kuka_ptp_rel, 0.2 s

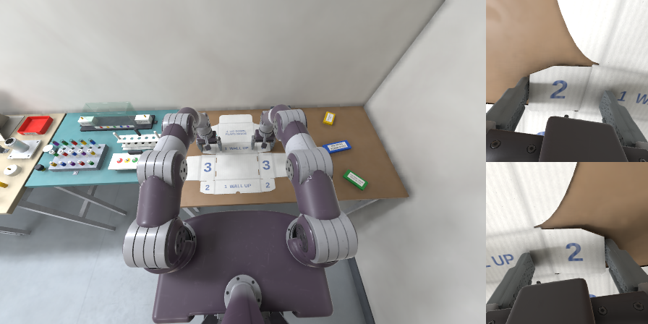R joints -6 77 10 53 4 41 2, 576 -126 17, -1 5 -100, 1 -100 -5, 94. L joints -2 72 19 48 5 41 0, 573 155 18, -1 -5 -100, 1 -100 5, 94. Torso joints 771. Base. Camera 11 -2 849, 49 -2 -87, -3 -100 0

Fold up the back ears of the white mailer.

R: PTP_REL {A1 -0.66, A2 -1.76, A3 0.16, A4 1.19, A5 -0.04, A6 0.39, A7 0.70}
L: PTP_REL {A1 -0.70, A2 -2.21, A3 0.45, A4 1.49, A5 -0.03, A6 0.24, A7 0.74}
